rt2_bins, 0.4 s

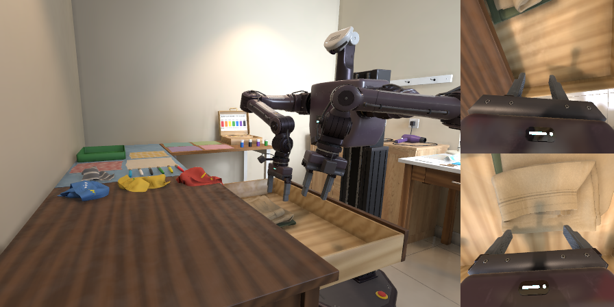R 379 7 104, 7 0 -100, 0 -100 0, 108. L 443 297 204, 17 -14 -98, -92 34 -21, 49. Base. Camera 957 872 451, -38 -91 -17, -92 39 0

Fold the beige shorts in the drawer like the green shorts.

0 127 128 122 128 130 128 4 128 128 128 128 128 128 141 128 128 128
